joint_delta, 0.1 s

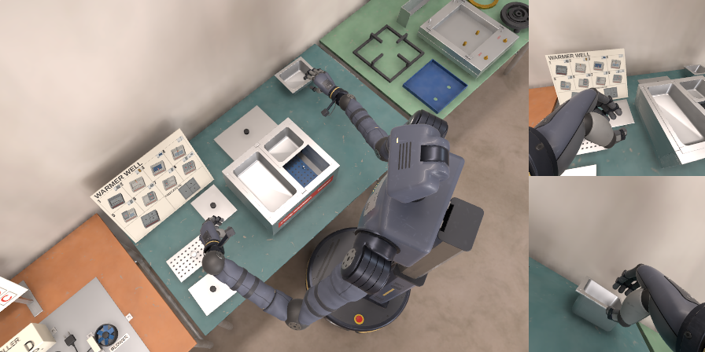R joints 10 11 38 60 -66 20 65, 572 -545 107, 66 -25 -70, 66 -26 71, 35, tips 15 22 124, 21 72 125, 4 72 125, -12 73 121, -27 75 109. L joints 19 29 0 97 65 -79 6, 541 232 282, -14 -55 -82, -97 25 0, 24, tips 15 -27 124, 21 -67 125, 4 -66 125, -12 -67 122, -28 -69 109. Torso joints 889. Base. Camera 157 508 1737, 22 -32 -92, -89 -46 -5

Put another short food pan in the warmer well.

R530490542456517518437501t500500500m500500500l500500500 L499500501501501500500501t500501500m500500500r500500500l500500500 B500500500
